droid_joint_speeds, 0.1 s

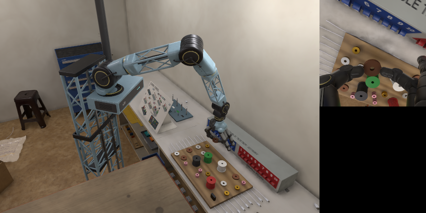R joints -2 66 22 96 -47 28 76, 693 216 134, 0 1 -100, 94 -35 0, 34, tips 0 -31 158, 30 111 168, 0 26 161, -30 111 168. Torso joints 795. Base. Camera 758 -1016 1156, -30 79 -53, 94 34 -2

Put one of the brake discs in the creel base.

[-0.37, -0.23, -0.03, 0.33, -0.19, -0.12, 0.55, 0.87, 0.000, 0.000, 0.000, 0.000, 0.000, 0.000, 0.000, 0.000, 0.000, 0.000, 0.000, 0.000, -0.003, 0.000, 0.000, 0.00]
